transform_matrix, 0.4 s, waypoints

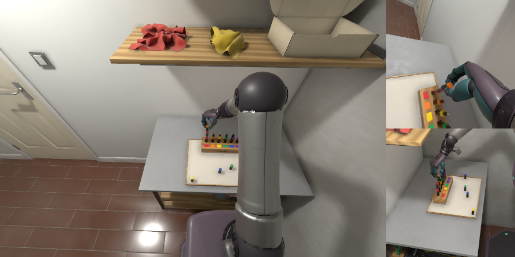R 600 92 219, 0 2 -100, 67 75 1, 9, tips 15 34 124, 23 58 125, 6 58 125, -10 41 57, -22 41 51. Base. Camera 20 157 868, 65 2 -76, 3 -100 0
matrix: -0.745 0.667 0.002 0.600 0.667 0.745 0.017 0.092 0.009 0.014 -1.000 0.219; gripper: 0.009; thumb: 0.015 0.034 0.124; index: 0.023 0.058 0.125; middle: 0.006 0.058 0.125; ring: -0.010 0.041 0.057; little: -0.022 0.041 0.051
base: 0.000 0.000 0.000

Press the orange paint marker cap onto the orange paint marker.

matrix: -0.709 0.705 0.002 0.612 0.705 0.709 -0.001 0.049 -0.002 0.001 -1.000 0.196; gripper: 0.000; thumb: 0.016 0.047 0.120; index: 0.022 0.052 0.123; middle: 0.006 0.051 0.122; ring: -0.010 0.043 0.056; little: -0.021 0.042 0.051
